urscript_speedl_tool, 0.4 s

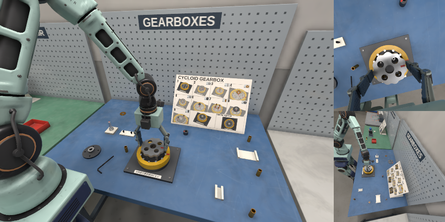R -77 483 478, 0 100 0, 97 0 -26, 105. Base. Camera 584, -2 54 84, 100 3 0

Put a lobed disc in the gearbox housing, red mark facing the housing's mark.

speedl(in_tool([0.002, 0.003, 0.016, 0.00, 0.00, 0.00]), a=5)
rq_move(80)
set_base([0.000, 0.000, 0.000])
